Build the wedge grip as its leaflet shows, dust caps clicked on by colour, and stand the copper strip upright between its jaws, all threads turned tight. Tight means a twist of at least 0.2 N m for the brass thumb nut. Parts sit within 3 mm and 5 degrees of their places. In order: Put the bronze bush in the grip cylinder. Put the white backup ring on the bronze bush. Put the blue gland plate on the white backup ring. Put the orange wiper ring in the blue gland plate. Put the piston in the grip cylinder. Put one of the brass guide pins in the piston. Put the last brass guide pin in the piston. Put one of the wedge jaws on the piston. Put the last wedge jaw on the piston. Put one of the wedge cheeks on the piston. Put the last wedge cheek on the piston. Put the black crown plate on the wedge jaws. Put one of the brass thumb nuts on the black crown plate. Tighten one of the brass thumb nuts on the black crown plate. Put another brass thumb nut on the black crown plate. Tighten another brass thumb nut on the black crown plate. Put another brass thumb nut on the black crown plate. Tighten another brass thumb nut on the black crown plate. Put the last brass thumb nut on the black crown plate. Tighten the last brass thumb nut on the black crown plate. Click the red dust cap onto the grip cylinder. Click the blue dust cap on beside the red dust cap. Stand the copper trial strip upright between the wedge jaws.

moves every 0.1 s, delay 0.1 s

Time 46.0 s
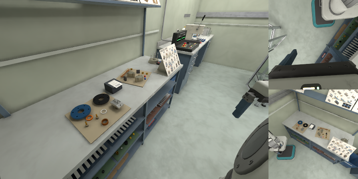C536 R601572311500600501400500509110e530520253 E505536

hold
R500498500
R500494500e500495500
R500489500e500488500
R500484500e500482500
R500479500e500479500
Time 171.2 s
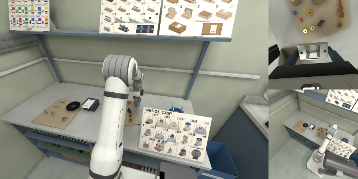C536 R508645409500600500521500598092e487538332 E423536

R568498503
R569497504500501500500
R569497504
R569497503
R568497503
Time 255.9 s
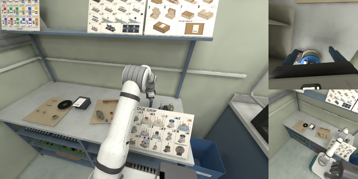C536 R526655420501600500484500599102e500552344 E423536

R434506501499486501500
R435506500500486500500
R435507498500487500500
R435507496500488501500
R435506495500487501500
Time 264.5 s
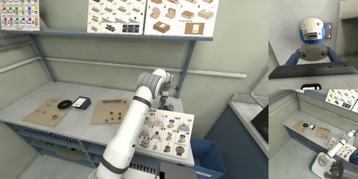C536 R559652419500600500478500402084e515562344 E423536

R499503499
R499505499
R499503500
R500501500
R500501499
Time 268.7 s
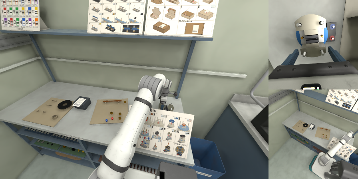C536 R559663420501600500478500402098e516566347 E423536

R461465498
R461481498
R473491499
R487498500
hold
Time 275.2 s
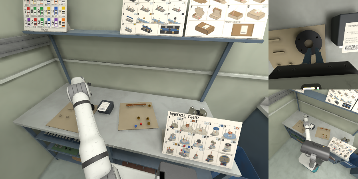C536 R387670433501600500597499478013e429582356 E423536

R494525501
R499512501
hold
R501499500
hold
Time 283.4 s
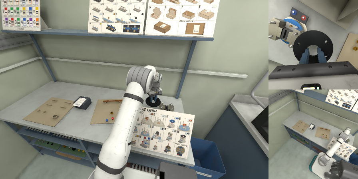C536 R542653420500600501404500472026e506555344 E423536

R555498494500531499500
R542501496500526500500
R526507498500515500500
R514511499
R505507499
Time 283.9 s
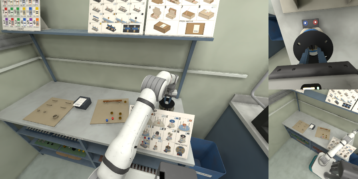C536 R568654417500600500403500522026e520565344 E423536

hold
R499497500
hold
hold
R498500500
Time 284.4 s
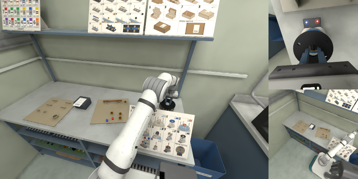C536 R570657417500600500403500522026e521567345 E423536

R497502500500499500500
R497502500
R498502499
R499502499
R499502499
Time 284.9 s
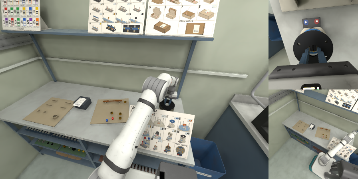C536 R569659417500600500402500521026e521567345 E423536

hold
hold
R499497500
hold
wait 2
R499501500
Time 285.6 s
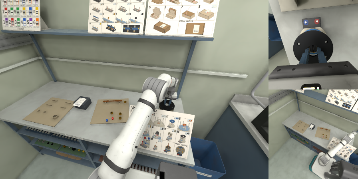C536 R569660417500600500402500522026e521568345 E423536

R499504500
R499506500
R499505500
R499504499
R499503499
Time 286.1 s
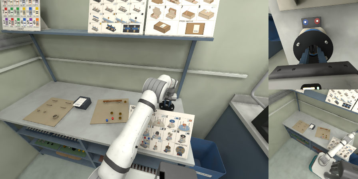C536 R569663417500600500402500522026e521569346 E423536

R499503500
hold
R499504500
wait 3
R499503500
R499500500
R499497499
hold
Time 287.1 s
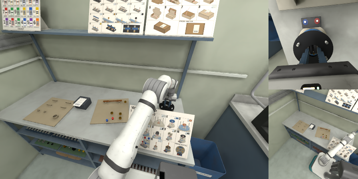C536 R569663418500600501402500522026e522569346 E423536

R500497499
hold
R500498500
R500501500
R500503500
hold
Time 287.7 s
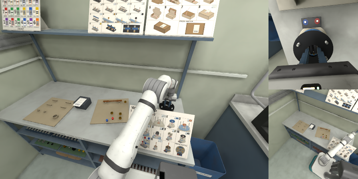C536 R569663418500600501402500521026e522569346 E423536

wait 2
R501502498
R501501497
R501500498
R499498500
R498497502
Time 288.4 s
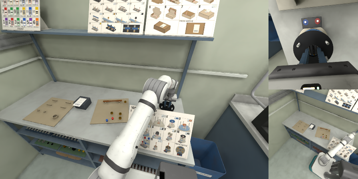C536 R569664417500600500402500522026e522569346 E423536

R498497503
R500497502
R502497500
R501497500
R499497499
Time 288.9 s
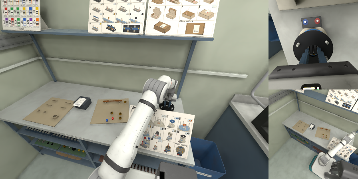C536 R570664417500600500402500522026e522570347 E423536

R497497498
R497497498
R499499499
R500500500
hold
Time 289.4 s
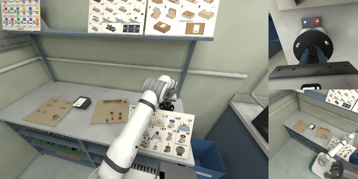C536 R569664417500600500402500522026e522569346 E423536

hold
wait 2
R500500500500500499490
R500500500500500499490
R500500500500500500490
R500500500500500500493
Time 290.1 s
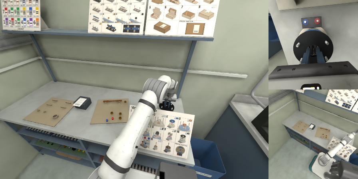C536 R569664417500600501402500521016e522569346 E423536

hold
hold
hold
hold
hold
R499491500
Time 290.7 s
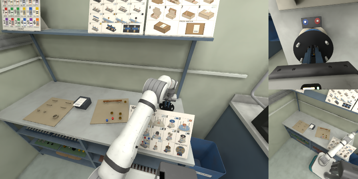C536 R570664417500600501402500521012e522570346 E423536

R498480500
R493466500
R486459500500497500528
R470470501499481500500
R456487501499464500500
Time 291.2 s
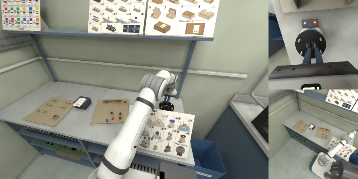C536 R565650417500600501401500517013e519563344 E423536

R442498502500456500500
R436500502500454500500
R433501501500453500500
R433503501499452501500
R436504500499452501500
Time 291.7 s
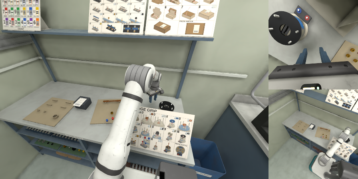C536 R534650418501600501420501440040e503551341 E423536

R439504498500452500500
R443506496500453500500
R445508494500455501500
R442511492499459501500
R438514489500462501500
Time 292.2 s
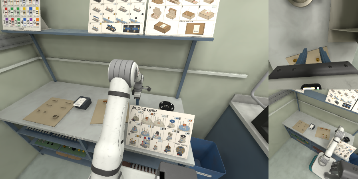C536 R503653416500600500492500400040e488545340 E423536

R437517486500462500500
R440520483500461500500
R449525483500461501500
R460530485499464501500
R474538489499478501500
